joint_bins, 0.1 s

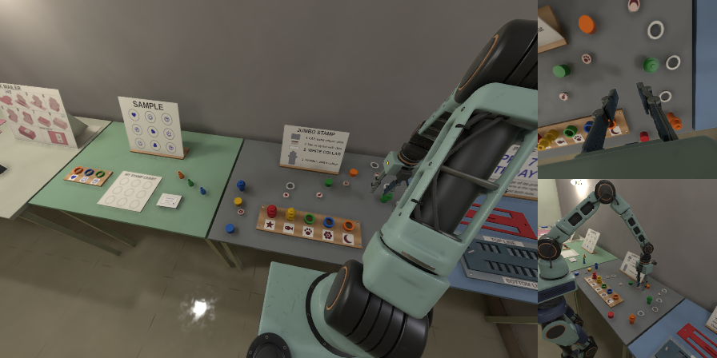R joints 21 43 -6 101 7 37 -31, 487 -214 124, 0 0 -100, 1 -100 0, 44. Torso joints 406. Base. Camera -9 149 772, 57 11 -81, 19 -98 0

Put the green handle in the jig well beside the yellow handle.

133 136 128 115 128 133 124 81 128 128 128 128
